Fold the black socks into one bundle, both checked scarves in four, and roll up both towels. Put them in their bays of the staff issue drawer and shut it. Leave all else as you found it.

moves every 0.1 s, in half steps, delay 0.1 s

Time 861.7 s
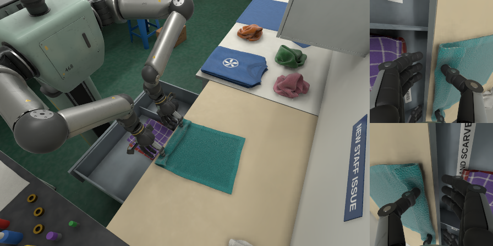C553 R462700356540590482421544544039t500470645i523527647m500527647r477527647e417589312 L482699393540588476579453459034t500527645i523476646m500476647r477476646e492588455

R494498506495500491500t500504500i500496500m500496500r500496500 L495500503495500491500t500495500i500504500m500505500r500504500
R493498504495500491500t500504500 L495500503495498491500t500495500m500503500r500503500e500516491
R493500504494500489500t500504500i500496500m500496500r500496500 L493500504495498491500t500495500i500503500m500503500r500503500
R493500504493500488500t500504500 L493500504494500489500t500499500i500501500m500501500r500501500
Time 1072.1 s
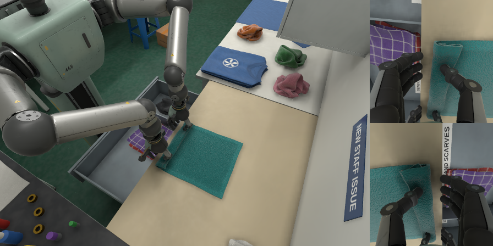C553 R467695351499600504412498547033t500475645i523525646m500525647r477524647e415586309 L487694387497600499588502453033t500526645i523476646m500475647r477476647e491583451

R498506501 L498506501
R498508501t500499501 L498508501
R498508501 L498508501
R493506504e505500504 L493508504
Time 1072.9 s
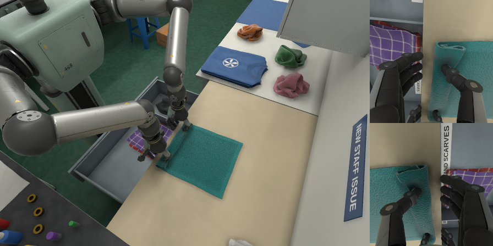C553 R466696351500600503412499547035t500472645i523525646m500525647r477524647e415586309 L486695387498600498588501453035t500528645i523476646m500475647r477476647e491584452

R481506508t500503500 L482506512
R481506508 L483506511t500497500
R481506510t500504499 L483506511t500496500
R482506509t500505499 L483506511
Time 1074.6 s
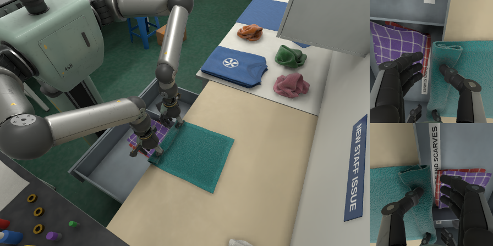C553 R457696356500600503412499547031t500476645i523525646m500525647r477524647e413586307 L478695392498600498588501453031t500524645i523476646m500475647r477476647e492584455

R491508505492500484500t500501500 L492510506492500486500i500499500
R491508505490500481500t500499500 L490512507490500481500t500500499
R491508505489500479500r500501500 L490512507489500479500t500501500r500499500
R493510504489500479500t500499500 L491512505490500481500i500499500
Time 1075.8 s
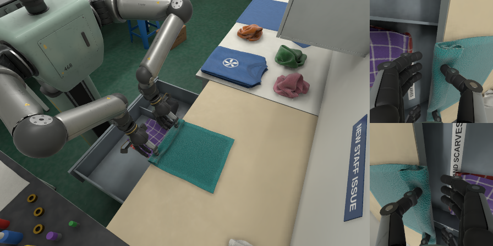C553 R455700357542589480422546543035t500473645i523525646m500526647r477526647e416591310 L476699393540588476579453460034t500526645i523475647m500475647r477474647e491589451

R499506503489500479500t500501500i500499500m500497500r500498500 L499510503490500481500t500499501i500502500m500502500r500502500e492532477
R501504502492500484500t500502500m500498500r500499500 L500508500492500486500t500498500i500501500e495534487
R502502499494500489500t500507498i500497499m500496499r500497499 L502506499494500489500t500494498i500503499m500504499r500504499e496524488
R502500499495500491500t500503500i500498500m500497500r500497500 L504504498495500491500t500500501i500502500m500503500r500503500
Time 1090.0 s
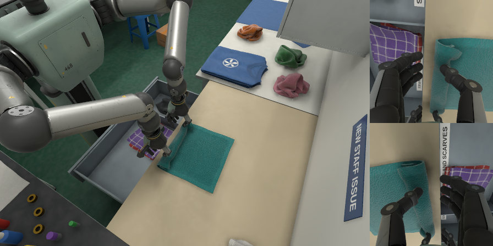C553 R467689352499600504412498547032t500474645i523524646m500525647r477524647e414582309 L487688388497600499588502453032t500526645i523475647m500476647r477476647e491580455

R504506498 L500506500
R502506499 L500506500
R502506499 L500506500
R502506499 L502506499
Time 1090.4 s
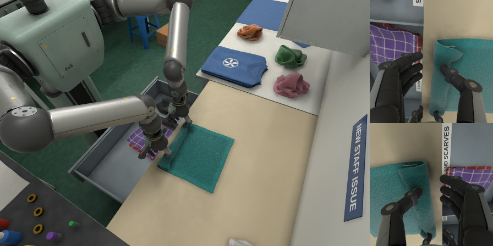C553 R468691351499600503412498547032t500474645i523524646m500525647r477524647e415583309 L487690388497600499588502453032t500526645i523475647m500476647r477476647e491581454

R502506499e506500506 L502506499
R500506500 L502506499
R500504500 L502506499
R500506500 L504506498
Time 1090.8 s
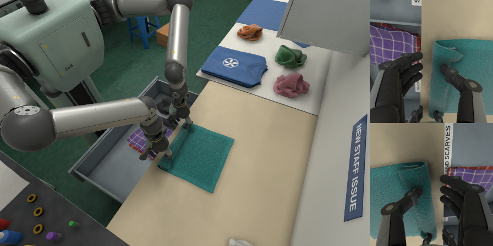C553 R468692351499600503412498547032t500474645i523524646m500525647r477524647e416583310 L488692388497600499588502453032t500525645i523475647m500476647r477476647e491583454

R500506500 L502508499
R498508501 L500508500t500501501
R498506501 L498508501
R498506501 L499508503
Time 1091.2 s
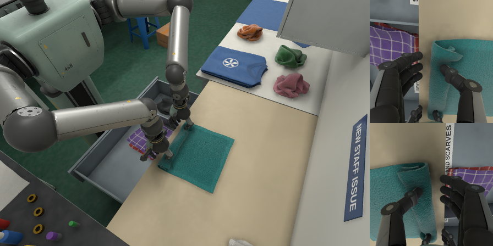C553 R468694351499600503412498547032t500475645i523524646m500525647r477524647e416584310 L489693387498600499588502453031t500525645i523475647m500476647r477476647e491584453

R498506501 L499510503501500502500
R500508500 L499512503t500502501
R500508500 L497512504
Rt500499500 Lt500503501
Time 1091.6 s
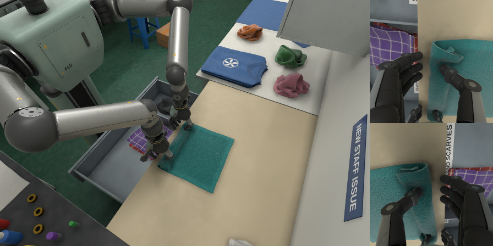C553 R469695351500600503412498547032t500475645i523524646m500525647r477524647e416585311 L489694387498600498588501453030t500524644i523475647m500476647r477476647e491584453

L497510504t500504501
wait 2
R493504504t500498501 L492508506t500505502
R488504507 L489508508
R486502508 L485508510
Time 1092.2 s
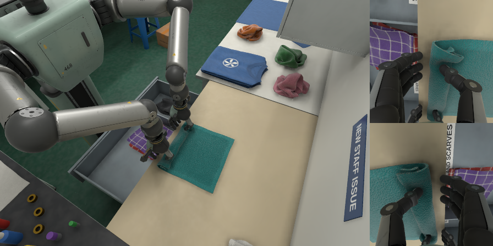C553 R468695351500600503412499547033t500474644i523524646m500525647r477524647e416585310 L489694387498600498588501453031t500525644i523475647m500476647r477476647e491584453

R484502508 L483510511
R482504509 L483510511
R483504507t500503500 L482510512t500499501
R483504507t500504500 L482510512t500496500
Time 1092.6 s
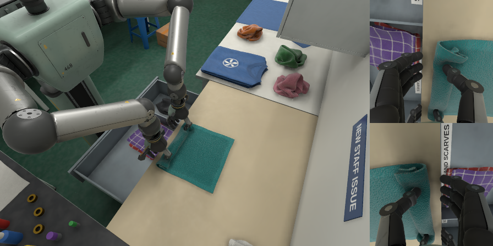C553 R466695352500600503412499547036t500471645i523524646m500525647r477524647e415585310 L487694388499600498588500453038t500532646i523475647m500476647r477476647e492584454

R483504507t500505500 L482510512t500493500
R482504509 L480510513t500491499
R482504509t500506500 L480510513t500490499
R481504508t500506499 L480510513t500489498
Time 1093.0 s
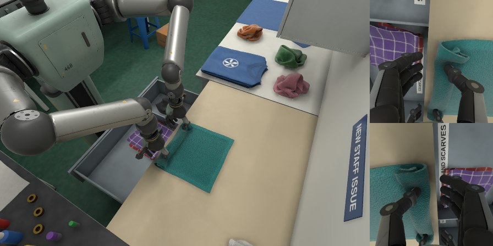C553 R463695354501600503412499547035t500472646i523524646m500525647r477524647e415585309 L484694389499600498588500453039t500533646i523475647m500476647r477476647e492584455

R481504508 L482510512t500489498
R484504508 L482510512t500490498
R484502508 L482508512t500491498
R484502508t500504499 L482508512
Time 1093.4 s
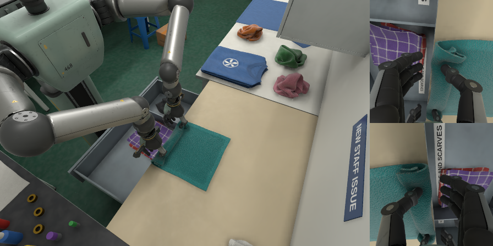C553 R461695355500600503412499547033t500474645i523524646m500525647r477524647e414585308 L481694391498600498588500453033t500526645i523475647m500476647r477476647e492584456

R484502508 L482508512
R483502507 L482506512
R483502507 L483506511t500496500
Rt500502500 Lt500497500e499500494
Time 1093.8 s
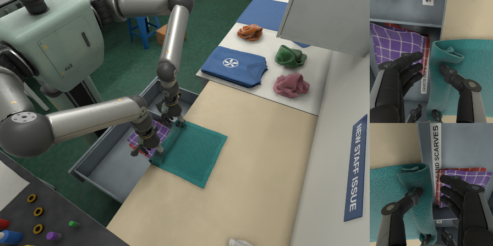C553 R458695356500600503412499547031t500476645i523524646m500525647r477524647e413585308 L479694392498600498588501453029t500523644i523475647m500476647r477476647e492585457

Lt500499501
R496502502t500501500 L494506506
Lt500500501
R496502502500500500500 L496506505500500500500t500501501
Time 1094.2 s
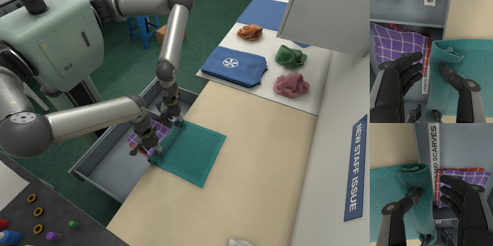C553 R457695357500600503412498547031t500476645i523524646m500525647r477524647e413585307 L478694393498600498588501453028t500522644i523475647m500476647r477476647e492584457

R496504502496500493500t500500499 L494508506497500495500
R495506503492500486500t500499500 L492510506493500488500t500502501
R493506504491500482500t500499500 L494512506492500484500
R495506503491500482500t500498501r500501500 L494512506491500482500t500503501m500499500
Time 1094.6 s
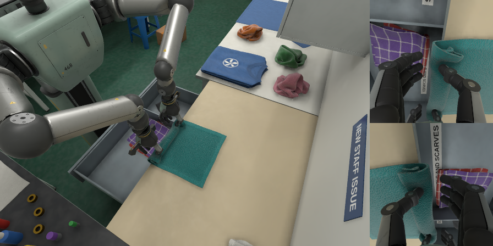C553 R457696357505600500412505547031t500476644i523524646m500525647r477524647e413585307 L477694393503600495588495453029t500523645i523475647m500476647r477476647e492584458

R496506502491500482500 L494512506491500482500t500504501
R496506502491502482500t500498501i500501501m500501500 L496512505492500484500
R496506502491502482500t500497501e506500506 L497512504493500483500t500505501i500499500m500499500r500499500
R496506502491500482500t500496501i500501500r500501500 L497512504493500483500
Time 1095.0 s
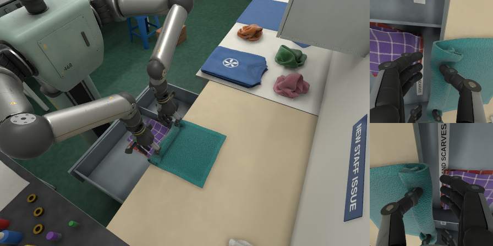C553 R456697357519598493414520547032t500475645i523525646m500525647r477525647e413586307 L477696394517598488586479454031t500524645i523476647m500475647r477476647e492585458

R496506502491500482500 L497512504492498484500t500506501m500499500
R497506504491500482500 L497512504492498484500t500506501i500499500r500499500
R499506503490500481500t500496501 L499512503491500482500t500506501
R498508501490500481500t500497500 L501512502490500481500e498514479
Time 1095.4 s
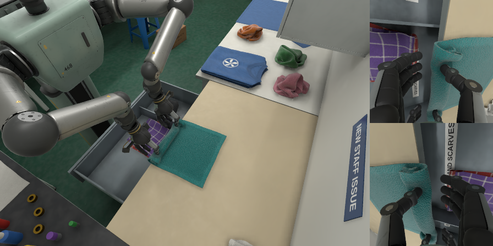C553 R456698357531594486417534545035t500473645i523525647m500525647r477525647e415587309 L476697394529594481583466456034t500527645i523475647m500475647r477475647e492587456

R498506501490502481500 L501512502490498481500
R498506501490502481500 L501510502492498481500
R499508503489500479500t500499500 L501510502491500480500
R499506503490500481500t500501500i500499500m500499500r500498500 L500510500490500481500t500500501i500502500m500502500r500502500
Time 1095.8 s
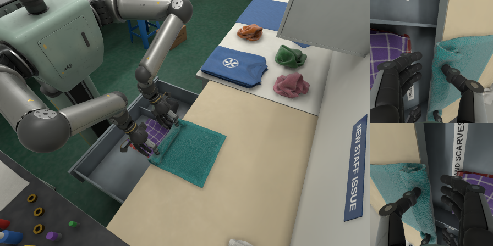C553 R456699357544587479424549543037t500471645i523525647m500526647r477526647e419590313 L476698394543587475577450460037t500529645i523474647m500474647r477474647e491589450

R501502502492500484500 L500508500492500486500t500498500i500501500m500501500r500501500
R501500502494500489500t500506499i500497500m500496499r500496499 L500504500494500489500t500492498i500504499m500504499r500503499
R500500500495500491500t500503500m500497500r500498500 L500502500495498491500t500496500i500503500m500502500r500503500
R500500500495500491500t500505500i500496500m500496500r500497500 L500502500495498491500t500498500i500504500m500504500r500504500
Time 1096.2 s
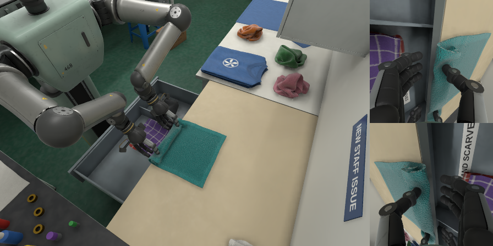C553 R456700357554580474431560539035t500472645i523524646m500524647r477524647e423594319 L477699394552579469571439463036t500529645i523476647m500476647r477476647e490594445

R500500500494500489500t500504500 L500502500495500491500t500494499i500502500m500502500r500502500
R501500502494500489500t500504499m500498499r500498499 L500502500495500491500t500499500i500501500m500501500
R501498502t500512496i500494498m500494498r500493498 L502500499t500496500i500503500m500503500r500503500
R500496500t500503500i500498500m500497500r500497500 L502498499t500496500i500505500m500505500r500504500
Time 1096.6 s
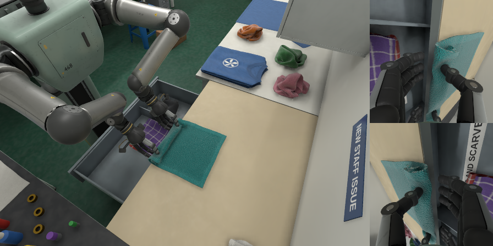C553 R457700357560574471435567537028t500475645i523521646m500521647r477521647e426598323 L478699393558574467566433466030t500527645i523479646m500479646r477479646e488597441

R502496499t500503501i500496501m500497501r500497501 L502496499r500504500
R502496499501500502500t500501502i500497501m500497501r500497501 L502496499501500502500t500494500i500505500m500505500r500505500
R502494499t500503501i500496500m500496500r500496500 L502496499t500496500i500504500m500504500r500505500
R502494499501500502500t500504500i500495500m500495500r500495500 L502496499501500502500t500494500i500505500m500505500
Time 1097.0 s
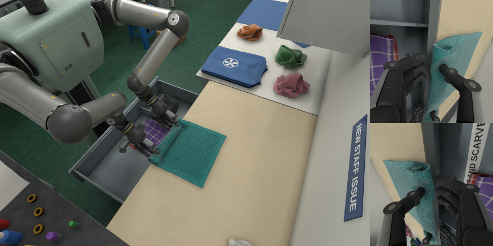C553 R458699356560574470435567537019t500480645i523517647m500517647r477517647e426597323 L478699393558574466566433466022t500524645i523484646m500483647r477483646e488596441

R502496499502500504500t500505500i500496500m500496500r500496500 L502496499502500504500r500504500
R500496500t500505500 L500496500t500495500
Rt500505498i500498499m500498499r500498499 Lt500495500
Rt500513495i500493498m500493498r500493498 L498500501t500495500
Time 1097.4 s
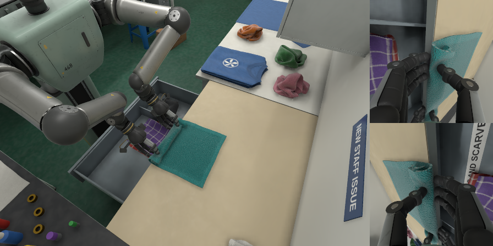C553 R458698356559576471434565537012t500483645i523512647m500513647r477512647e424595321 L479698393557575467567434466014t500520645i523488647m500488647r477487647e489595443

Rt500518491i500490496m500490496r500490496 Lt500497500
Rt500514494i500492497m500491497r500492497 Lt500491497i500504499m500505499r500505499
Rt500510496 Lt500483493i500509497m500509497r500509497
Rt500515493i500494498m500489496r500494498 Lt500476488i500513495m500513495r500513495
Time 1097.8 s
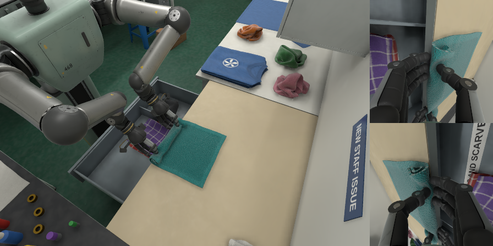C553 R458698356559576471434565537003t500490642i523505644m500511646r477505644e424595321 L479698393557575467567434466012t500518645i523489646m500489646r477489646e489595443

Rt500517491i500493497m500487495r500493497 Lt500477488m500512495
Rt500518491 Lt500480490i500507497r500508497
hold
Ri500495498m500486495r500494498 L498500501
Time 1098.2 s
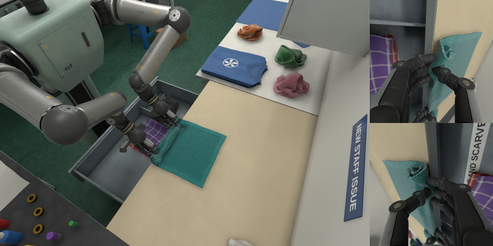C553 R458698356559575471434566537002t500491642i523503643m500511646r477503644e424595321 L479698393557575467567434466003t500510642i523499643m500490646r477496644e489595443

R498500501 Lm500514494r500507497
Rt500517491
R498494501i500495498r500494497 L498496501
R500488500e500486500 L498488501
R500486500t500517491m500485494 L500486500
R500484500r500494497 L500484500
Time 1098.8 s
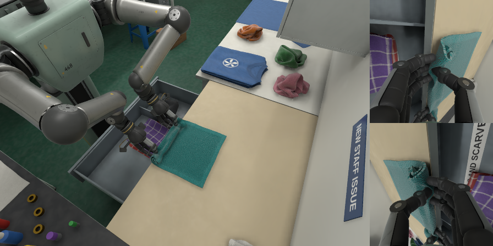C553 R458697356559576471434565537001t500493642i523501643m500511647r477502644e425594321 L479697393557575467567434466002t500510642i523499643m500490646r477497644e489594443

R501486497502502504500 L500486500502500504500
R502488495506500511500t500516491 L502488499506500511500e508470528
R503490496508500516500i500496499 L504490498508500516500e512470535
R504490495509500518500 L505490497509500518500
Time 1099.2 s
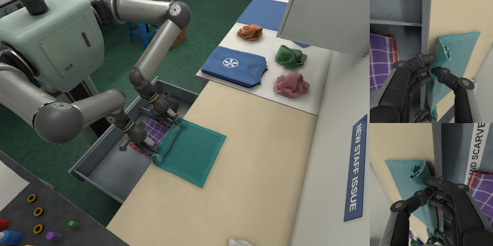C553 R459695355556578473432562539000t500494642i523500643m500512647r477501644e423590318 L480694392554578469570438464002t500509642i523499643m500490647r477498644e490590446

R504492495508500519500m500484494 L506492499509500518500
R506490494508500516500t500516491 L505492497509500518500i500504498
R505492497509498518500 L504492498509500518500
R504492495509498518500i500497498m500483493 L505492497509500518500
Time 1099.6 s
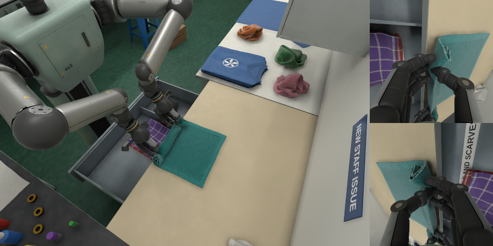C553 R460693355545587478425550542000t500494642i523499643m500512647r477501643e417586312 L481693392543587475577450460002t500509642i523499643m500489647r477498644e491585453

R506492494509500518500r500494497 L506492499509500518500m500515494
R504494495509500518500 L506494499509500518500
R504496495509500518500 L505494497509500518500
R504496495510500519500r500494498 L505494497510500519500
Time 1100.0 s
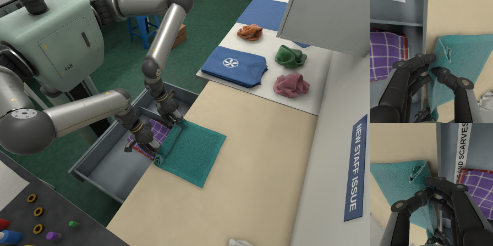C553 R461692354533593485418536545000t500495642i523498642m500512647r477501643e414583308 L482692391531593481582463457002t500509642i523499643m500489647r477498644e492583457

R504494495510500519500 L506494499510500519500t500484492
R504494495510500519500 L506496499510500519500
R504496495510500519500i500497499r500494497 L505496497511500521500i500505498
R504496495510500519500 L505496497511500521500
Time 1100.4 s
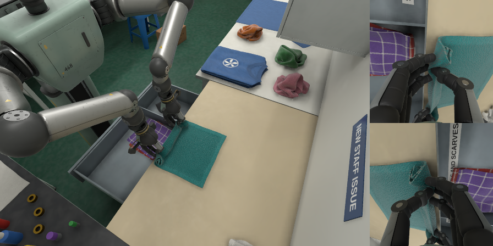C553 R463691354519598493414520547000t500495641i523498642m500512648r477501644e412583307 L483691390517598488587479454002t500508642i523499643m500489647r477498644e492582459

R503496494511500521500t500515492e506496506 L506496499511500521500r500506497
R504498495511500521500m500482493 L504496500510500519500
R504498495511500521500 L504496500510500519500t500484491e497498481
R504498495511500521500 L506496499510500519500m500516493
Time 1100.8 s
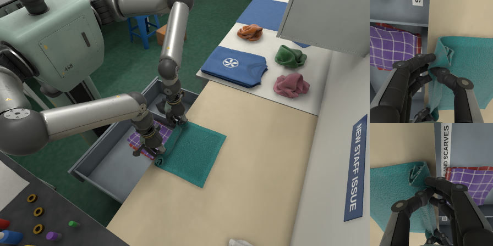C553 R464691353504600501412503547000t500496641i523498643m500512648r477501644e413582308 L484690390502600496588497453002t500508642i523498643m500488647r477498644e492582457

R504498495510498519500 L507496496510500519500
R502500495509498520500t500515492r500493497 L506498499511500521500
R500500496506500515500 L504500500508500514500t500484492
Rt500515491 L501500502
